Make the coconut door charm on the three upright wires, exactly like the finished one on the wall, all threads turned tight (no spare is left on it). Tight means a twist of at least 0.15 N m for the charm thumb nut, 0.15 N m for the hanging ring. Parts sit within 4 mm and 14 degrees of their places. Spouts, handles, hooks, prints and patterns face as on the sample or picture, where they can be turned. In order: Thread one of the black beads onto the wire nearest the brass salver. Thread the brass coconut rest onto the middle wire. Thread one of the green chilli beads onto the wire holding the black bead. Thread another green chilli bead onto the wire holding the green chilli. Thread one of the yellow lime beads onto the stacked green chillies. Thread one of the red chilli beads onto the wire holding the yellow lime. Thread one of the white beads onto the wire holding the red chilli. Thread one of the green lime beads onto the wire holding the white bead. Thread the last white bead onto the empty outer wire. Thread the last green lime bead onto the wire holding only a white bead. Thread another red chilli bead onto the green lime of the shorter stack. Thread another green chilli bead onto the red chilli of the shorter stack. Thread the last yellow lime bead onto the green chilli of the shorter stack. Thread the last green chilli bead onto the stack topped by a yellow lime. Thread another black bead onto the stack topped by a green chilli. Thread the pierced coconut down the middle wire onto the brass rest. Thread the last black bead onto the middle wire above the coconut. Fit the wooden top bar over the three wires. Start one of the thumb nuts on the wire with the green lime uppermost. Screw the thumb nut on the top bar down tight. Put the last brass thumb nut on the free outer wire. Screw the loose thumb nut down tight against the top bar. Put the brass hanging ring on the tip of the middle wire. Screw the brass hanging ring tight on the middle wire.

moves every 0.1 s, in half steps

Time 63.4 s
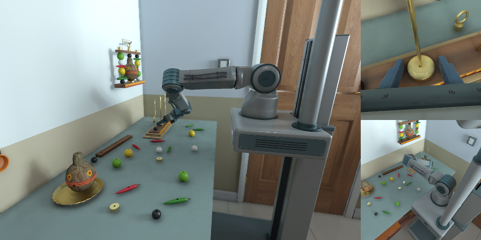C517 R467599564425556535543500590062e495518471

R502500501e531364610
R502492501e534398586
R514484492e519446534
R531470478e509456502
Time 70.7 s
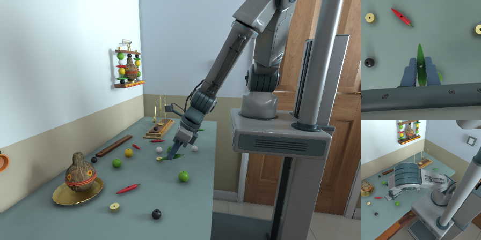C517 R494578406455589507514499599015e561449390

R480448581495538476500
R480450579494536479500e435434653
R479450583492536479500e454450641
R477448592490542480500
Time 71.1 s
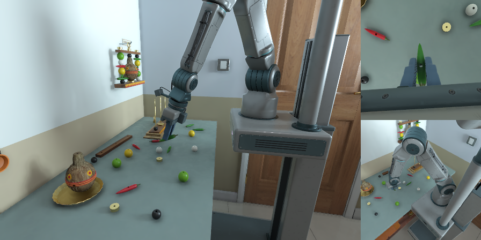C517 R490567424473596512540499592015e547434422

R477448603490546482500
R475450612491548484500
R472454617490548488500
R472458621491550492500
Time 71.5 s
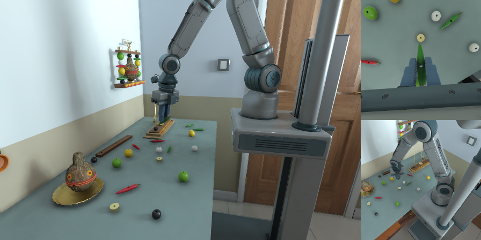C517 R485558443487599512566499575015e545429444

R472462623494550495500
R472464623497550497500e490502536
R470468624499550498500e483508528
R471472626502550501500
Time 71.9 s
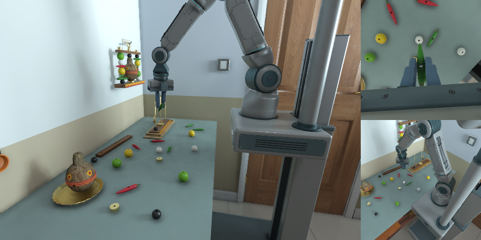C517 R478549473496599511591499542015e543429453

R469474628507550502500
R470476630513552502500
R470482630521552502500
R470486630530550502500
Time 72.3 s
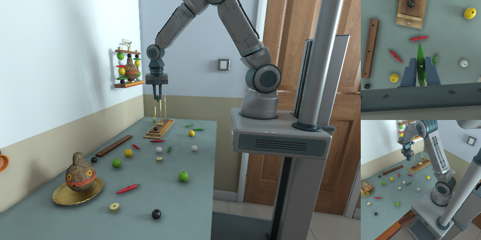C517 R472544501500598520600499505015e536434458

R472492623539548499500e428554476
R474502610548544494500
R474508595553538488500
R477508584552532485500
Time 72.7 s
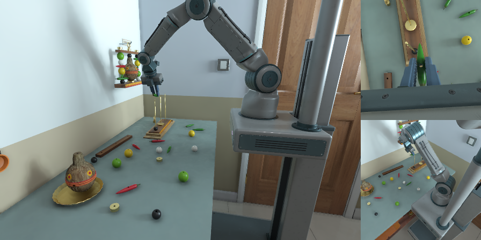C517 R467543523513589544597499475015e519448452

R481512570544526485500
R487520548532518488500
R493520525519510494500
R498512509508504498500
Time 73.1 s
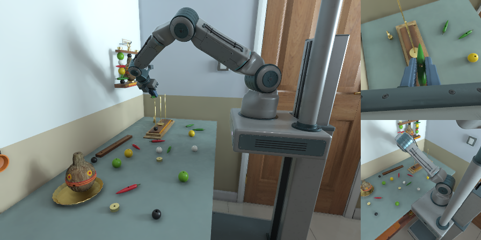C517 R464547536530571564590499457015e507464449

hold
hold
R500500500
R500502500
R500504500
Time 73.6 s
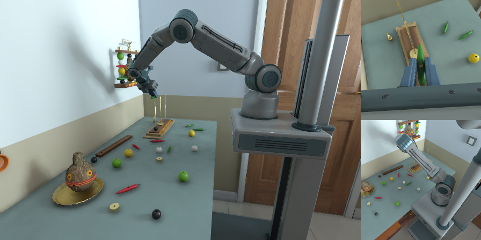C517 R464547536531570564590499457015e506465449

R500508500
R500510500
R500512500
R500512500
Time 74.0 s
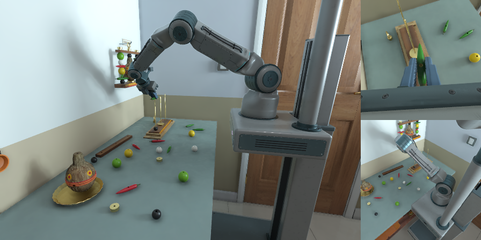C517 R464549536531570564590499457015e505466450

hold
hold
hold
R500520500500504500500
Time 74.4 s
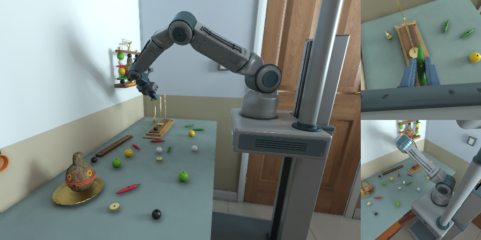C517 R464550536531570564590499457015e505467450

R500544500500508500500
R500572500500512500500e473556506
R502590499500516500500
R502600499500518500500
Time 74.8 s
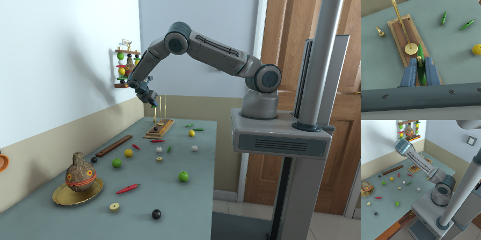C517 R464562536535570562587499451015e500478451

R500602500500518500500
R502600501500516500500
R502594499501516502500
R502576499501514502500
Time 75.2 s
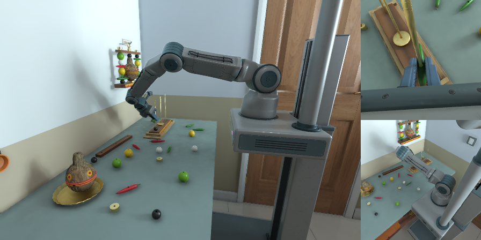C517 R464586536544570556579499439015e495495457

R500554500498510501500
R500526500
R500508500
hold
